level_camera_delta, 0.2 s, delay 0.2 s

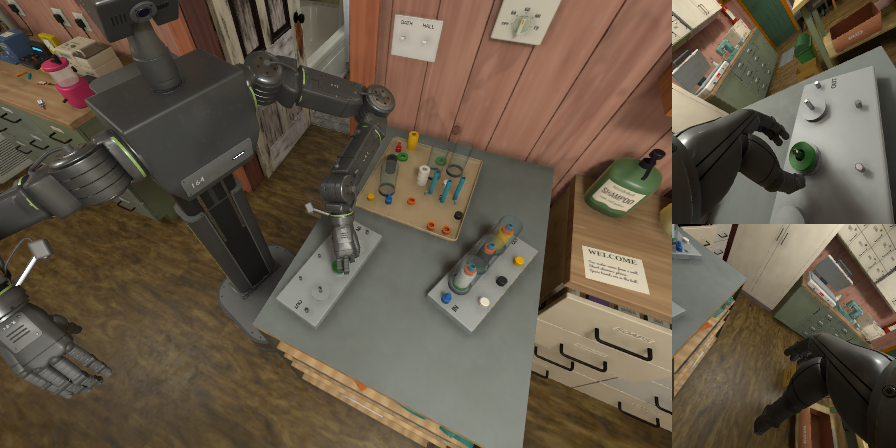R -402 477 110, 0 100 0, 75 0 -67, 81, tips 13 -10 103, 18 89 104, 3 90 105, -11 90 102, -24 88 86. L -15 716 390, 0 100 0, -14 0 99, 49, tips 12 -8 105, 20 -70 105, 5 -70 106, -8 -34 55, -18 -33 50. Base. Camera 1651, -3 81 58, 100 4 0

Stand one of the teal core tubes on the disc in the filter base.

R500500501500500500500t500500500 L582461562500500500501t500500500i500500500m500500500l500500501 B500500500
